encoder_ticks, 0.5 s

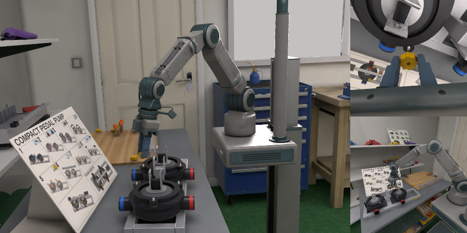R joints -45 36 3 87 -9 46 -150, 495 430 1005, 20 9 -98, -38 92 1, 28. Torso joints 545. Base. Camera 434 1627 1399, -5 -97 -22, -100 6 -4
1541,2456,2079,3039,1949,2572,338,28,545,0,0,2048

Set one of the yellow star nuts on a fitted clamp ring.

1539,2468,2077,3044,1944,2554,345,0,545,0,0,2048
